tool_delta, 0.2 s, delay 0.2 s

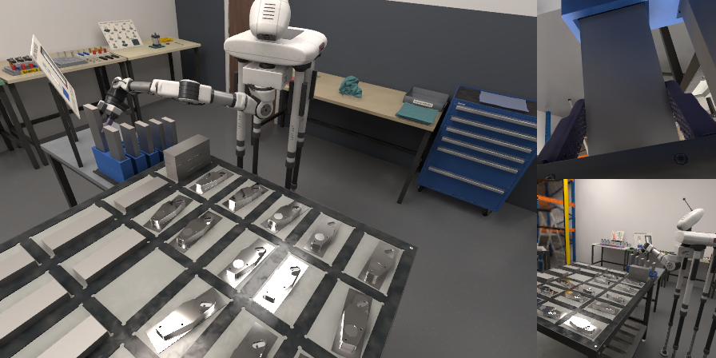R -743 651 1252, -39 72 -58, 83 0 -56, 75. Base. Camera 820, 4 58 81, 100 -6 0

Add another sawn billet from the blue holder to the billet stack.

R488500487500499500490 B500500500
